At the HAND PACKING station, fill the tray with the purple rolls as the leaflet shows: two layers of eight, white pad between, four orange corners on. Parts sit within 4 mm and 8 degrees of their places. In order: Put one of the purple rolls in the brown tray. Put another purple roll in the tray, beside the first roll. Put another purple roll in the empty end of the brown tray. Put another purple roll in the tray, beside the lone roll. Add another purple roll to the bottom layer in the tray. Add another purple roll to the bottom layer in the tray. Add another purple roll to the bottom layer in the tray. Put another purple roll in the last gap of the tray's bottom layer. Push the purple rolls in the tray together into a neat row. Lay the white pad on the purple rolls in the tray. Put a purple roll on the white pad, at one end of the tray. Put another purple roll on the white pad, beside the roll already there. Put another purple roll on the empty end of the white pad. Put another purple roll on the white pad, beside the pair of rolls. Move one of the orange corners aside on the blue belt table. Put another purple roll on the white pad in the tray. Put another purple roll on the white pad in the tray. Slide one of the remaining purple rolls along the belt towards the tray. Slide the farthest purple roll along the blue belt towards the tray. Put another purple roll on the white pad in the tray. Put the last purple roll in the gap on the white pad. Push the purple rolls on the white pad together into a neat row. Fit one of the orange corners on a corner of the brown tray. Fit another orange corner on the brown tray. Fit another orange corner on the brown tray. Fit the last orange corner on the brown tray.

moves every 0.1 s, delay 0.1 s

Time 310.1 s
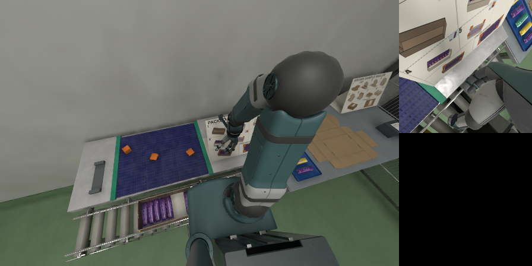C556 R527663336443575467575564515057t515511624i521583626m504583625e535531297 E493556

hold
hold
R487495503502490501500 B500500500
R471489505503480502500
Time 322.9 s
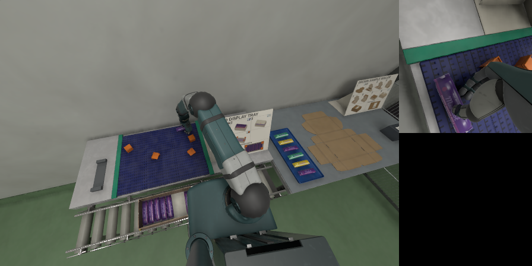C556 R466705404460583540557556440021t515528625i521565625m504565625e498584342 E493556

R465502485500497499500
R467502485499495500500
R473502487499495500500t499503499
R481502490500497500500
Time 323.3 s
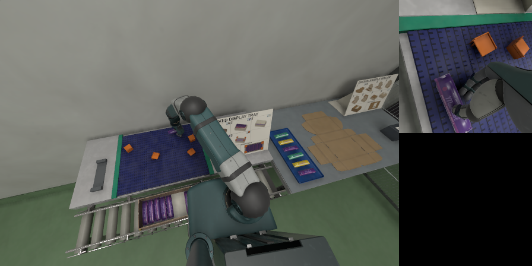C556 R452705397459583538560556443021t515528625i521565625m504565625e490585338 E493556

R490502495500498500500
R496502498
hold
hold
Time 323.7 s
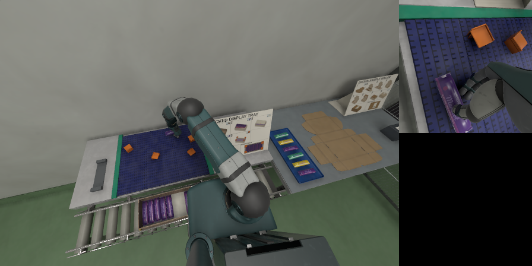C556 R448705396458582537561557444021t515529624i521565625m504565625e487586336 E493556

hold
hold
R500499500
R500495500
R501485500
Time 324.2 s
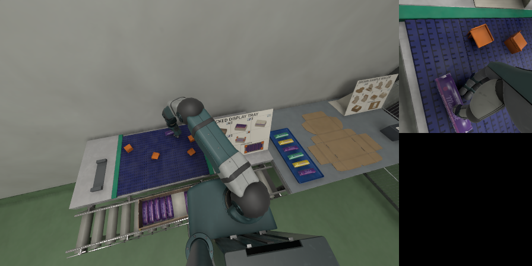C556 R448705395458583537561556444020t515530624i521565625m504565625e488586336 E493556

R507475501t500499500
R526477507499502500500
R546486513499503500500
R557493516499504500500
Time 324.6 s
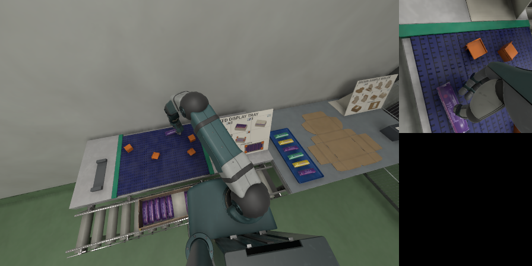C556 R456696398458583537560556443020t514530624i521565625m504565625e491579336 E493556

R560497516499505500500
R560499516499505500500
R560500516499505500500
R561500516499505500500
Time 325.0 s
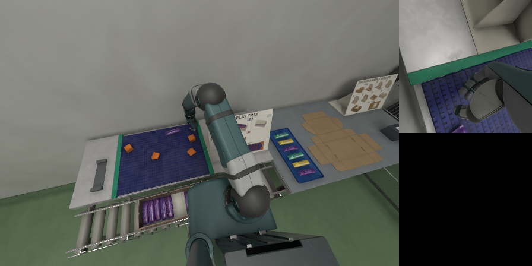C556 R482695405461583539556555438020t514529624i521565625m504565625e505573340 E493556

R560500516499504500500
R559500516499504500500
R560500516499504500500
R560500516500504501500
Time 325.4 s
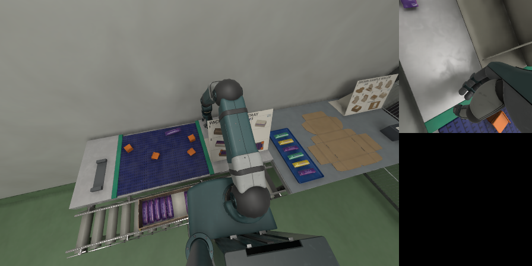C556 R509695412463584540552555434020t514529624i521565625m504565625e520573344 E493556

R560501516500504501500
R559501516500504501500
R560501517500503501500
R560500517500503501500
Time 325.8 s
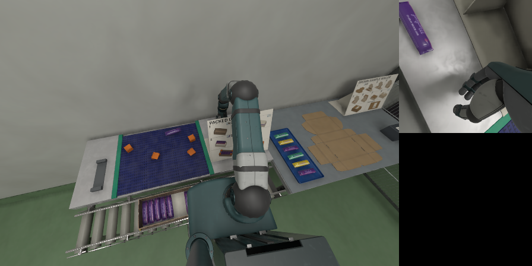C556 R536695419464583542547555431020t514529624i521565625m504565625e535576347 E493556

R560501516500503501500
R557501516500502501500
R553501515
R540504511
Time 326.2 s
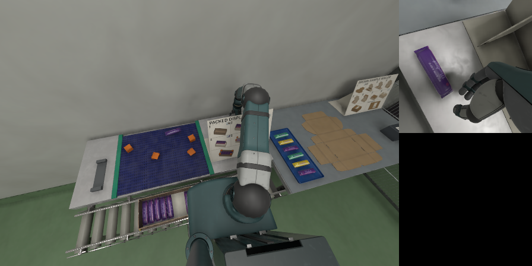C556 R562695426464583542545555429020t514529624i521565625m504565625e549585349 E493556

R526507507500501500500
R512505503
hold
hold
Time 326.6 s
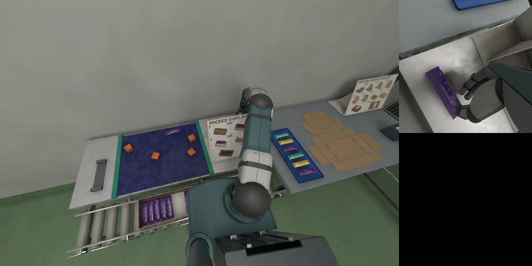C556 R572697428464583542544555429020t514529624i521565625m504565625e555593350 E493556

hold
R499510501
R498519501501499500500
R499520501
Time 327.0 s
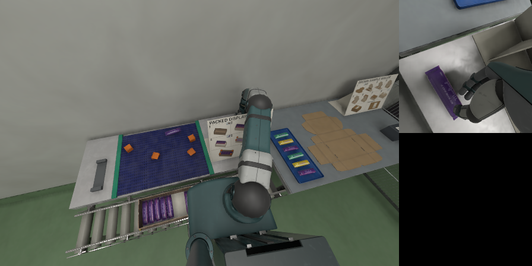C556 R572700428464583542544555429020t514529624i521565625m504565625e555594350 E493556

R498515499
R490508497500500500500
R481502495t501499500
R471501493
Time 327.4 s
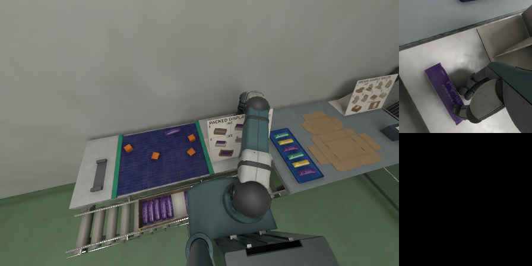C556 R569705428464583543544556430022t515528624i521565625m504565625e555597351 E493556

R464501492t500501500
R463501490499500500500
R463501490499500500500
R463501491t499503500
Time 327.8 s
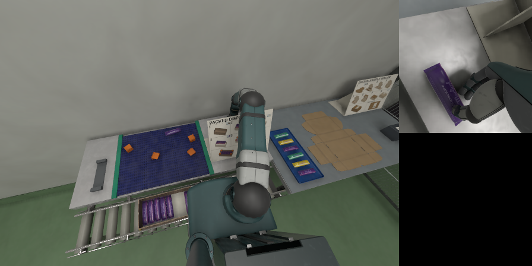C556 R554705424465583543545555430022t516527624i521565625m504565625e548591351 E493556

R463501491
R463501490499499499500
R463502490t499503500
R463502491
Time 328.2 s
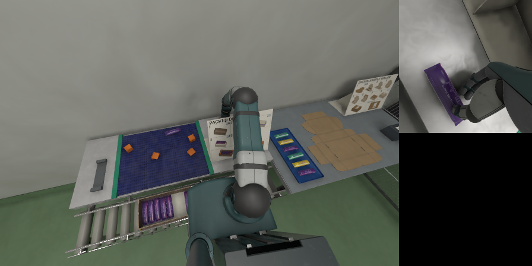C556 R538705420465584542545555430022t516528625i521565625m504565625e539586351 E493556

R462502491
R463502490500500499500t499504500
R463502490
R463502490
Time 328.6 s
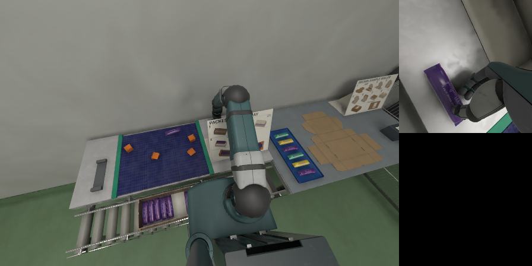C556 R522705416466584543546555430022t516528625i521565625m504565625e530583350 E493556

R463502489499500499500t499504499
R463502489
R463502488
R463503488499499499500
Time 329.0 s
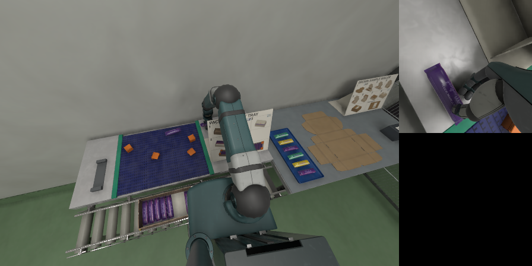C556 R507705412467584543546554430021t516529625i521565625m504565625e520581348 E493556

R464503488
R465502488
R467501489t499503498
R473502491500500499500
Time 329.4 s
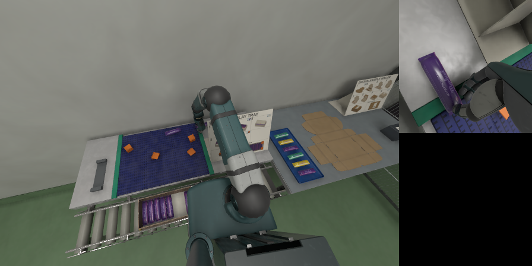C556 R491705407468584543547554430020t515530625i521565625m504565625e511580346 E493556

R480500494t500499500
R490499496t500497501
hold
hold
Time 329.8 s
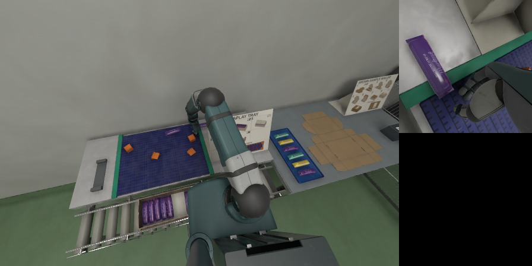C556 R484705404468585543547553430020t514530624i521565625m504565625e506581344 E493556

Rt501499500
hold
R501497501
R501493501
R501486500
R504481501
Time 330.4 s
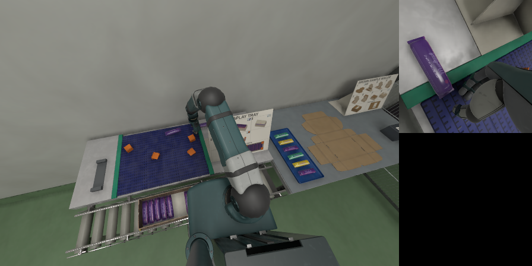C556 R485704404468585543547553430021t515529624i521565625m504565625e506580343 E493556

R517482505
R531488510501499501500
R539495512
R539500511501499501500
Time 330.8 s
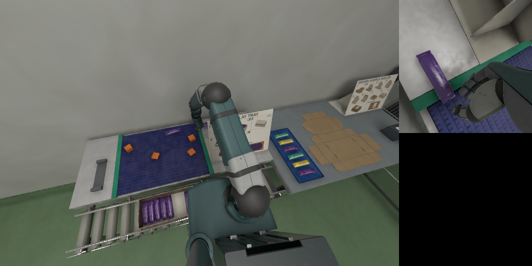C556 R492697407467584543547554431021t515529624i521565625m504565625e511574343 E493556

R530502509502499501500
R519502507
R510501503
hold
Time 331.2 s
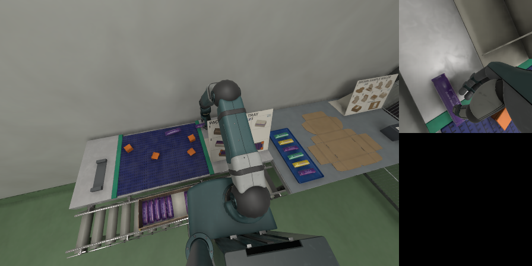C556 R505697411466583544547556432021t515529624i521565625m504565625e519574345 E493556

hold
hold
R499510500
R498519500
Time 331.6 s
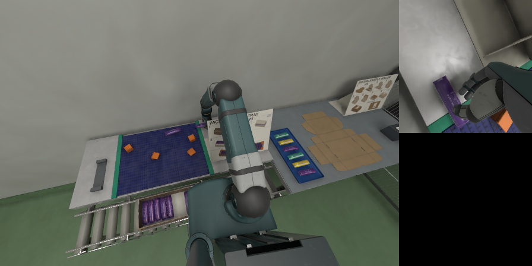C556 R506698411466583545547556432021t515529624i521565625m504565625e519574345 E493556

R498520500
R498514499
R490508496
R479502493
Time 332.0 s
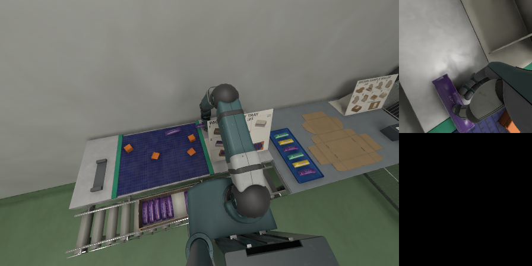C556 R505705411466583545547556432021t516528624i521565625m504565625e518579347 E493556

R469501490t499501500
R465501489
R470501490500499500500
R478501492
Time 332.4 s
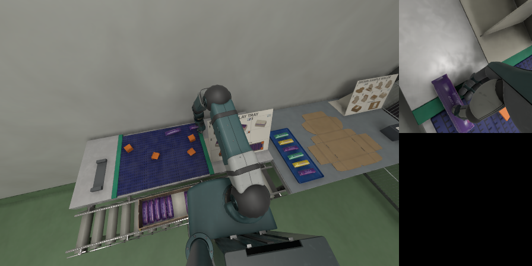C556 R492705407466583545548556432022t516528624i521565625m504565625e511579345 E493556

R488501496t499502500
hold
Rt498503500
hold
